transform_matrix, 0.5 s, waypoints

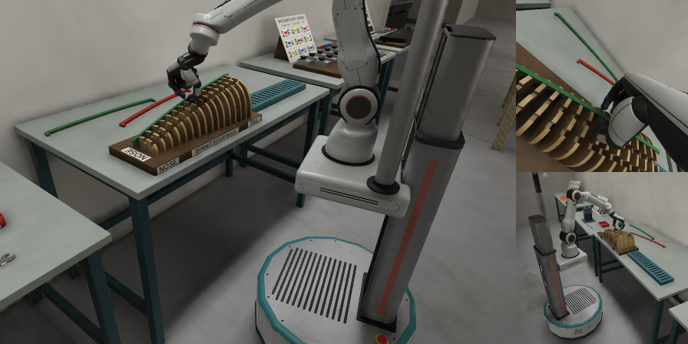R 659 -19 931, -8 -21 -98, 97 -25 -3, 6, tips 25 46 155, 25 87 157, 9 61 100, -14 58 86, -31 57 78. Base. Camera 2 1064 1381, 28 -81 -51, -93 -35 6
matrix: 0.238 0.968 -0.081 0.659 0.946 -0.250 -0.206 -0.019 -0.219 -0.028 -0.975 0.931; gripper: 0.006; thumb: 0.025 0.046 0.155; index: 0.025 0.087 0.157; middle: 0.009 0.061 0.100; ring: -0.014 0.058 0.086; little: -0.031 0.057 0.078
base: 0.000 0.000 0.000

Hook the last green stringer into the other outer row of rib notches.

matrix: 0.238 0.968 -0.081 0.660 0.948 -0.249 -0.197 -0.018 -0.211 -0.030 -0.977 0.937; middle: 0.009 0.062 0.105; ring: -0.014 0.058 0.092; little: -0.030 0.057 0.082
